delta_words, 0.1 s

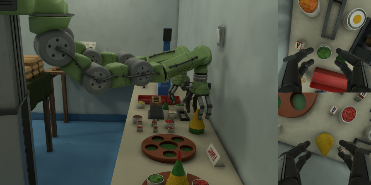R 264 423 1156, -1 100 -1, -35 0 94, 77, tips 18 -46 147, 18 47 147, -18 47 147, -18 -47 147. L 228 456 1441, 0 100 0, -97 0 -25, 59, tips 18 38 147, 18 -37 147, -18 -37 147, -18 37 147. Base. Camera 514, 0 28 96, 100 -1 0

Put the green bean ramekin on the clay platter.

R right 1 down 39 away 1 tipaway 0 close 5i500495500m500495500r500505500 L right 0 open 1t500500500i500500500m500500500r500500500 B500500500
